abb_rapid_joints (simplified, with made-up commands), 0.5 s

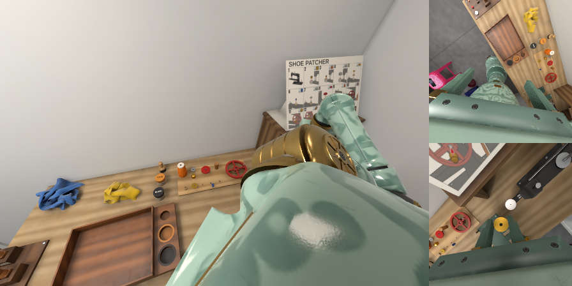R joints -51 21 92 115 104 -128 70, -19 -654 1040, 8 -25 -97, -97 -23 -2, 31. L joints 139 12 -100 77 -91 125 -160, 409 38 1367, 0 0 -100, 0 -100 0, 110. Torso joints 406. Base. Head -60 42. Camera 86 -73 1450, 37 -64 -67, -87 -50 0
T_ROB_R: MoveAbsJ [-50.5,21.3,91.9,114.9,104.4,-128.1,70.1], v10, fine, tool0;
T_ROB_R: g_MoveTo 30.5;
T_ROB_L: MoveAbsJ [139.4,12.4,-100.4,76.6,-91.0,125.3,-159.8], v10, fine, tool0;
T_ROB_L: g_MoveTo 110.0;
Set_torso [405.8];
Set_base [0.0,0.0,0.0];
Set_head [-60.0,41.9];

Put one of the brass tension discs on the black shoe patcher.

T_ROB_R: MoveAbsJ [-51.8,28.7,104.8,91.9,100.7,-131.6,65.6], v300, fine, tool0;
T_ROB_R: g_MoveTo 20.7;
T_ROB_L: MoveAbsJ [139.5,12.2,-100.5,76.4,-91.1,125.4,-160.0], v10, fine, tool0;
Set_base [0.1,0.1,0.0];
